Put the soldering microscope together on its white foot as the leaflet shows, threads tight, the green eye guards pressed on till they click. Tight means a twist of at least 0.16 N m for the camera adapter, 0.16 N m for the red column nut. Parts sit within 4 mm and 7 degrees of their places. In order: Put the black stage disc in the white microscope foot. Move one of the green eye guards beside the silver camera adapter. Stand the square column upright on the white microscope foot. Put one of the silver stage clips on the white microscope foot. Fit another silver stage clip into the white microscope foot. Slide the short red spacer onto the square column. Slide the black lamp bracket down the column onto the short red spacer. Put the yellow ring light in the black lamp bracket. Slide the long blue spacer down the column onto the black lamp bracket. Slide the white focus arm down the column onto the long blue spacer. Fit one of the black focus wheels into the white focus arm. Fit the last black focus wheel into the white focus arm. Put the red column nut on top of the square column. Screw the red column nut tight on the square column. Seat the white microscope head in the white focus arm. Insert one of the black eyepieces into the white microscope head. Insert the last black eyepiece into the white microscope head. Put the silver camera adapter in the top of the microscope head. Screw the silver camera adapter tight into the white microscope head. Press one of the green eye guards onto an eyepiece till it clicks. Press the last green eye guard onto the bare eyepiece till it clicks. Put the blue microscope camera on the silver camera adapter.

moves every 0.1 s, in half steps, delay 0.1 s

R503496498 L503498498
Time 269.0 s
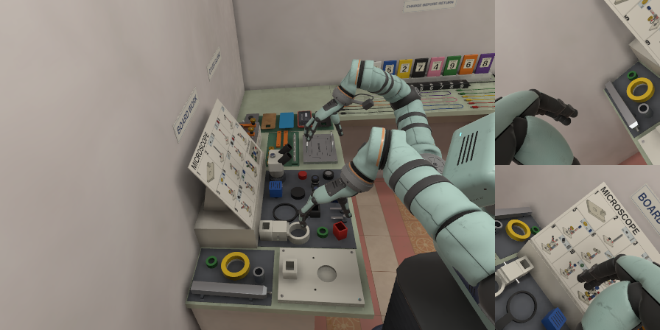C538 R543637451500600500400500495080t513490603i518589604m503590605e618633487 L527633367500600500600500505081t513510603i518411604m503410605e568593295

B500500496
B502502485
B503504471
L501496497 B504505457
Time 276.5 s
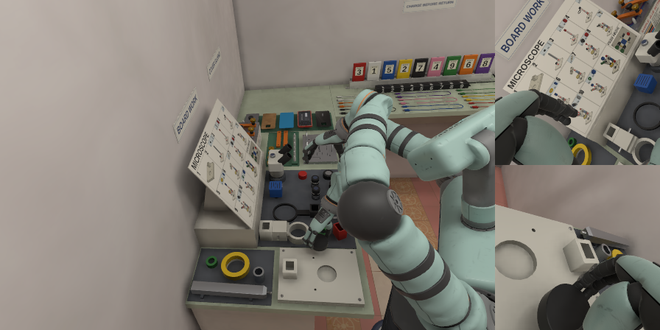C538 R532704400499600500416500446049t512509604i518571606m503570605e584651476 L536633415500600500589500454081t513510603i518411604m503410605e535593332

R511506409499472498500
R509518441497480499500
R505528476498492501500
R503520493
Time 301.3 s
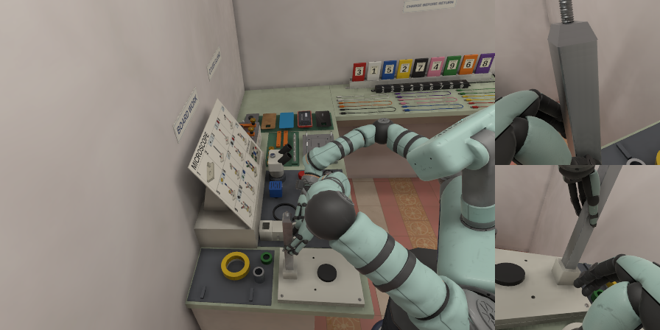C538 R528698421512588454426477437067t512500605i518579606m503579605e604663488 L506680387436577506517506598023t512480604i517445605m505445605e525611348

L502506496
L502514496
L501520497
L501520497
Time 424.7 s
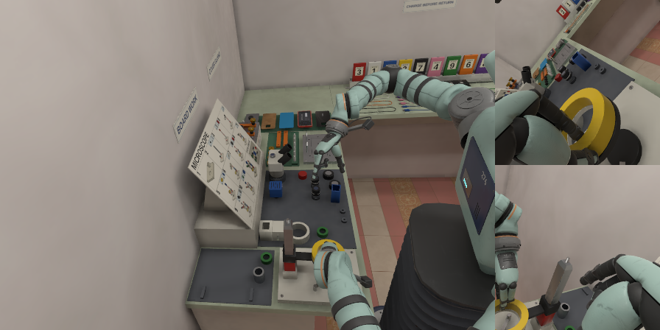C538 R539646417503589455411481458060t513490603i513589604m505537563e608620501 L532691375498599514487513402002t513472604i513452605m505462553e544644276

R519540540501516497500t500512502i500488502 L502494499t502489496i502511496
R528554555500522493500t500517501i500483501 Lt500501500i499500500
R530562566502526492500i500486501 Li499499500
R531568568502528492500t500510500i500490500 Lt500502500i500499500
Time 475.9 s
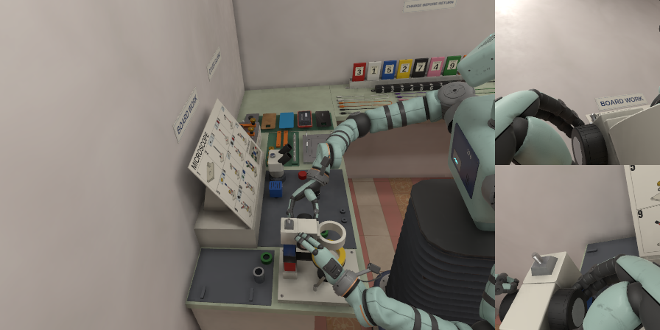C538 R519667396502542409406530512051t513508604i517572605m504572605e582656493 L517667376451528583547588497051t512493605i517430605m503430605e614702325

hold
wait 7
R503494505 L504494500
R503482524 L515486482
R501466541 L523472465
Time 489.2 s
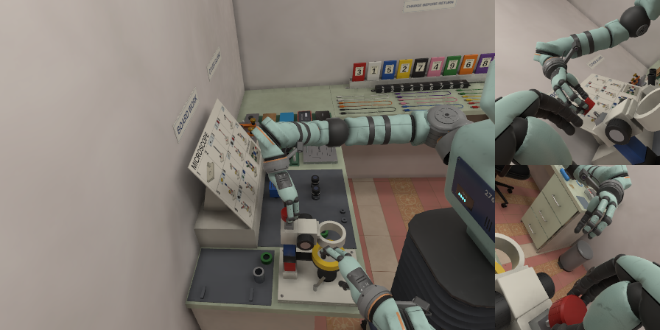C538 R508648387498600500522501402027t514518604i518558605m503559605e551635452 L528654348470577556535564431054t512494605i517427605m503427605e599663263

hold
hold
hold
R504498502502500503500
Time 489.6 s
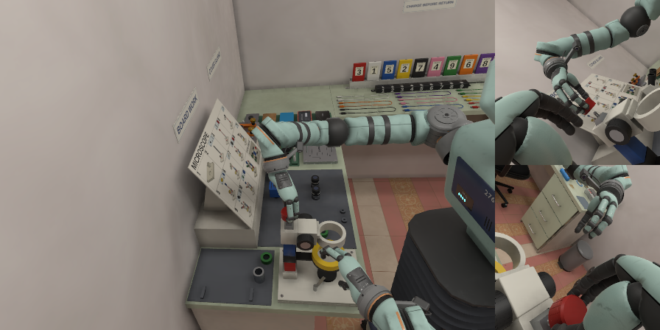C538 R508649387498600500522501402027t514518604i518558605m503559605e551635453 L528654348470577556535564431054t512494605i517427605m503427605e599663263

R505500504504500507500
R507500503504500507500e501510497
R504500502503500505500
R503502501
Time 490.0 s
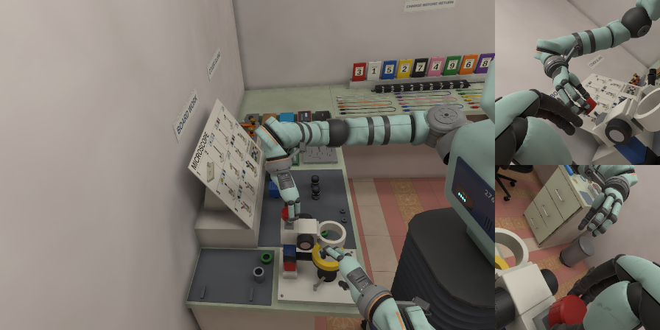C538 R508649388493600503522504402027t514518604i518558605m503559605e551636453 L528653348470577556535564431054t512494605i517427605m503427605e599663263

R503506501
R504504502
R504502502
R504502502
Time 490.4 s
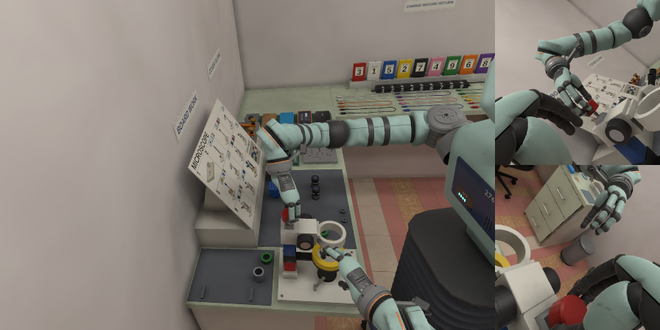C538 R508651387493600503522505402027t514518604i518558605m503559605e551637453 L528654348470577556535564431054t512494605i517427605m503427605e599663263

R504502502
R501504502
R501508502
R504508502
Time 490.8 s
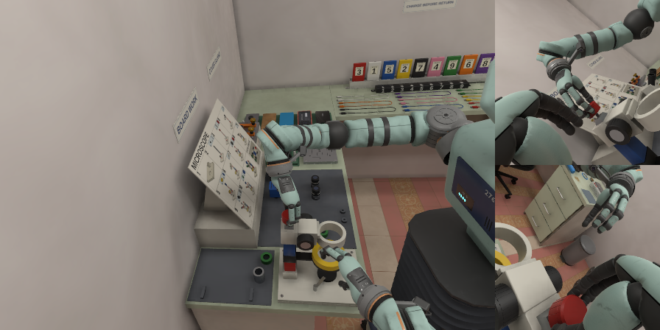C538 R508652387493600503522505403027t514518604i518558605m503559605e551638453 L528654348470577556535564431054t512494605i517427605m503427605e599663263

R504504502
hold
hold
R501500502497540502500
R501500502495580503500
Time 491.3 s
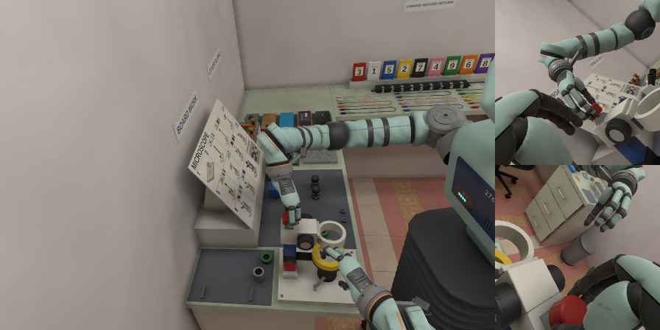C538 R508653387493600503518504402027t514518604i518558605m503559605e552640456 L528654348470577557535564431054t512494605i517427605m503427605e599663263

R502498503493594504500t500516496i499491498m501495499
R501498502493594504500e509500539
R501498502493594504500
R500498500493596504500
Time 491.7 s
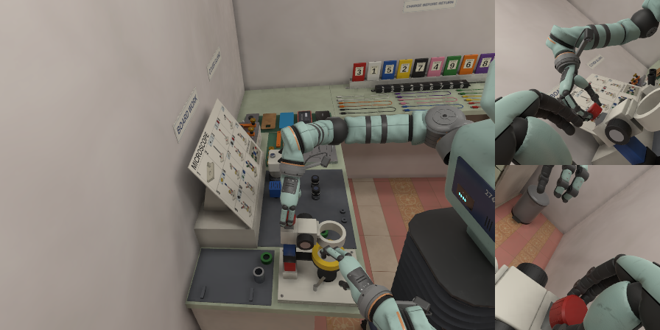C538 R508653387493600504450500413027t512519604i517558605m504559605e554639465 L528654348470577556535564431054t512494605i517427605m503427605e599663263

R500498500493596504500e498466492
R501498502492596502500
R501498502490596503500
R500498500493594504500
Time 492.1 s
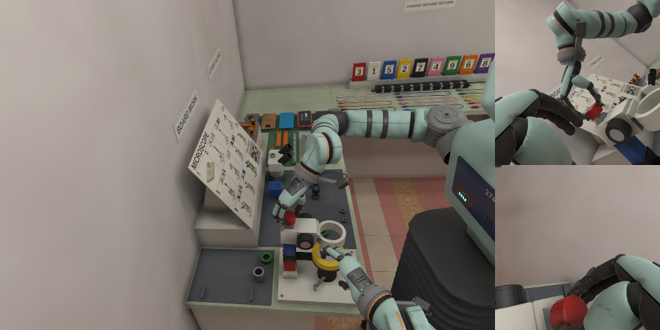C538 R508653387493600504409496460027t512519604i517558605m504560605e553632463 L528653348470577556535564431054t512494605i517427605m503427605e599663263

R500498500493594504500
R499498503493596504500t503514497m501493498
R500498504493596504500
R502496503493590504500
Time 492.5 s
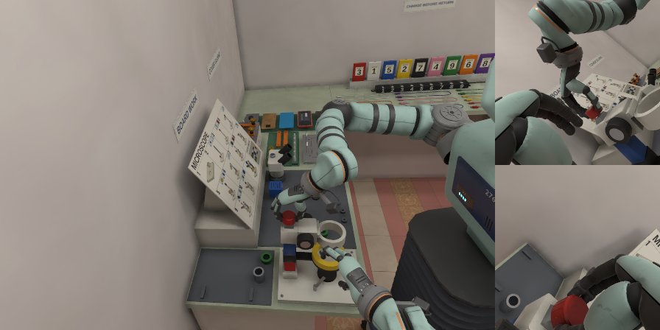C538 R507654387494600504408492538027t512519604i517558605m504560605e553614446 L528654348470577556535564431054t512494605i517427605m503427605e599663263

R502496503495556503500
R504496502
hold
hold
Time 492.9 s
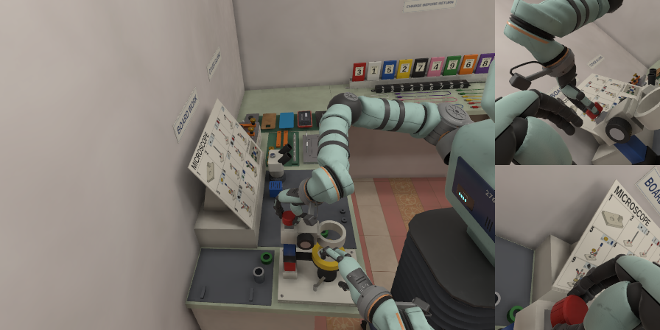C538 R507654387493600504426492567027t513519604i517558605m504560605e554609440 L528654347470577557535564431054t512494605i517427605m503427605e599663263

R504496502500496500500t502511498i499493499m500495499
R504496502500488500500t500504500i500498500m500498500
R505498501502454499500t499500500i500501500m500501500
R505498501505418497500t499499500m500501500
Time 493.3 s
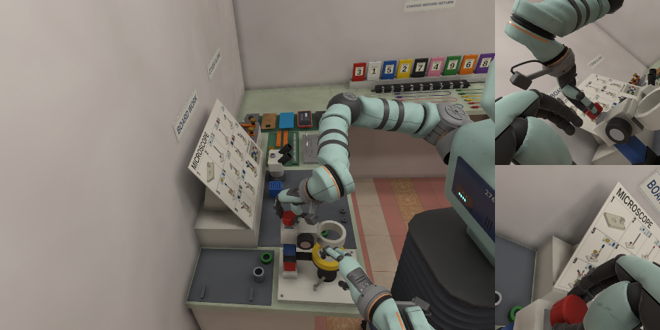C538 R507653387494600504420493560028t514519604i517559605m504560606e553612445 L528654347470577557535564431054t512494605i517427605m503427605e599663263

R504498502506404499500t499498500i500501500m500502500
R502498503506402499500t499497500i500501500m500502500
R504498502508400498500t499494500i500505500m500505500
R504496502507400496500i500506500m500505499
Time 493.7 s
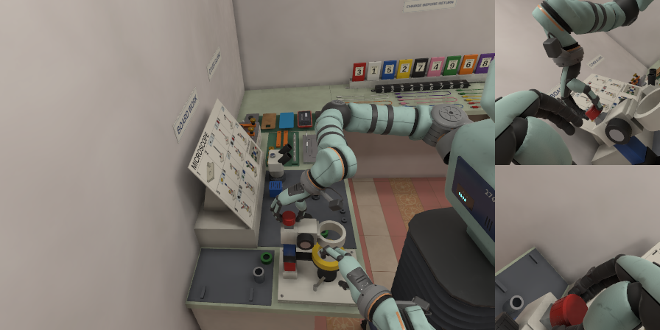C538 R508654387493600504400494492034t513516604i517561605m504563606e552628460 L528653348470577556535564431054t512494605i517427605m503427605e599663263

R502496503505400497500t500497500i500505500m500503499
R502498503505400497500
R502498503505400497500i500501500m499500500
R502498503505400497500
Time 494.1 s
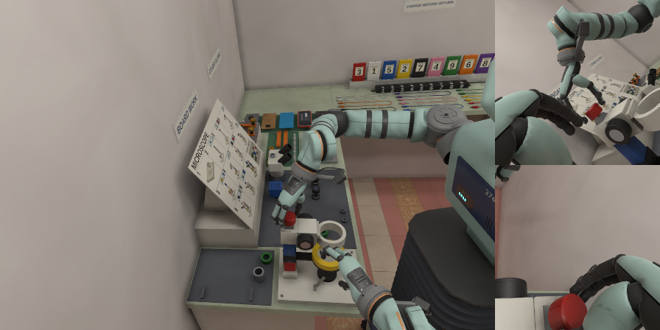C538 R508653387493600504433498426042t513512604i518567605m504567605e554637466 L528653348470577556535564431054t512494605i517427605m503427605e599663263

R502498503506402499500e491520466
R503498501508402498500
R503496501508400498500
R503496501508400498500
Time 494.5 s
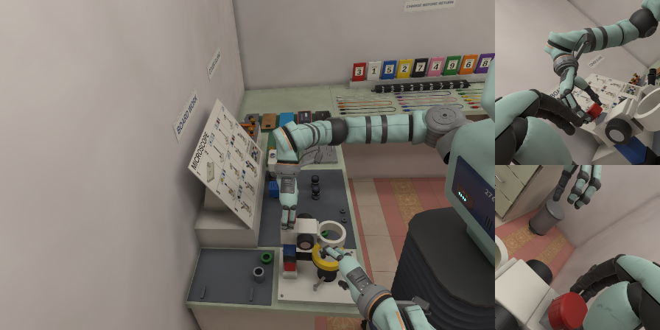C538 R508654387493600504501504400042t513512604i518567605m503567605e552638456 L528654348470577556535564431054t512494605i517427605m503427605e599663263

R503496501507402496500
R504496502505408497500
R504496502504442500500
hold
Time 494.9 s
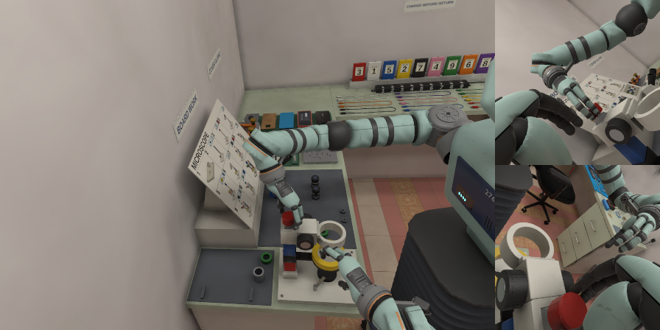C538 R508653387494600502565506424042t513512604i518567605m503567605e551630440 L528654348470577556535564431054t512494605i517427605m503427605e599663263

R503496505501498502500
R503496505
Rt500503500i500497500m500497500
R502496503497504495500t500505500i500495500m500495500
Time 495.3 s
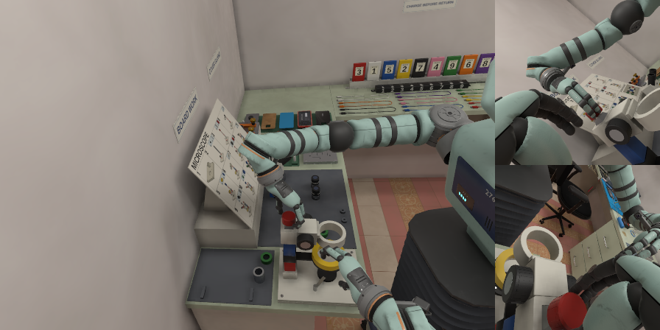C538 R508653388493600502568507427042t513512604i518567605m503567605e551630439 L528653348470577556535564431054t512494605i517427605m503427605e599663263

R503494505495508491500t500505500i500495500m500495500
R504496507496506493500t500504500i500495500m500495500
Rt500504500i500494500m500495500
Rt500504500i500497500m500499500
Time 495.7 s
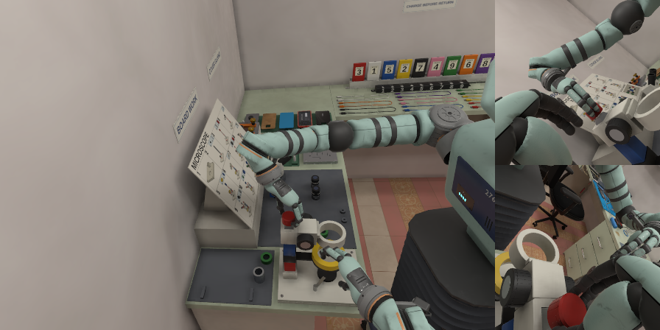C538 R508653388498600500565501424032t513517605i517562606m503561605e550630440 L528654347470577556535564431054t512494605i517427605m503427605e599663263

R504496502t500501500
Rt500505499i500496499m500498499
R504498502500506500500t500504499i500497499
R504498502500542500500t500505499i500496499m500497499
R504498502498582501500
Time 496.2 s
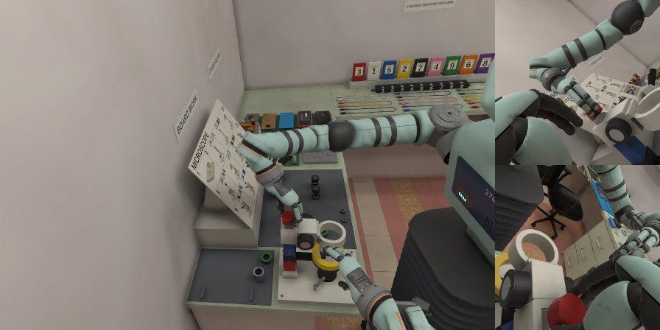C538 R508653388498600500561502420030t512517604i518560605m503560605e550632444 L528654347470577557535564431054t512494605i517427605m503427605e599663263

R505496504497600502500e508546591
R503496505497602502500t502505499
R503496501496604500500t502506499i500496499
R502496499496604500500
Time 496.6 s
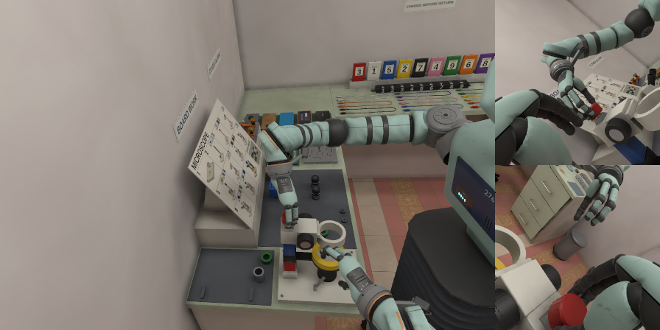C538 R508653388497600502491501400030t512518604i518560605m503560605e553638462 L528653348470577556535564431054t512494605i517427605m503427605e599663263

R503496501496602500500e509486534
R503496501497602502500
R502496499497602502500
R502496499497602502500
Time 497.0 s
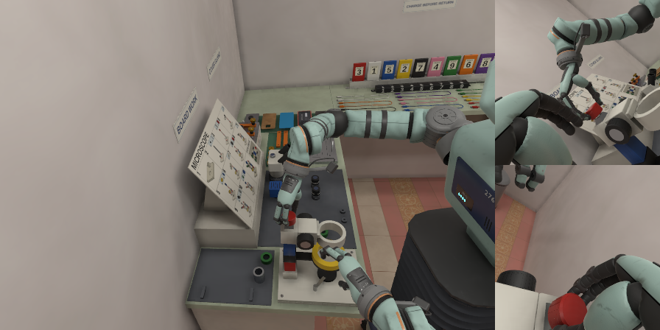C538 R508653388498600501430499428029t512518604i518560605m503560605e554634467 L528654348470577556535564431054t512494605i517427605m503427605e599663263

R503496501496602500500
R501496502496602500500
R501496502498604501500
R501496502498604501500
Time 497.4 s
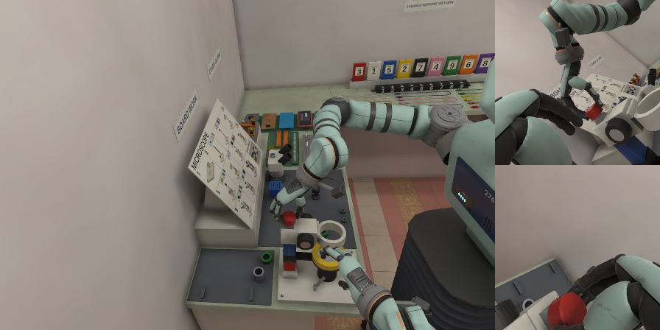C538 R508653387498600501400498507029t512518604i518560605m503560605e553617455 L528654348470577556535564431054t512494605i517427605m503427605e599663263

R501496502498602501500
R501496502498596501500
R501494502498560501500t503506499i499495499
R502494503498522501500
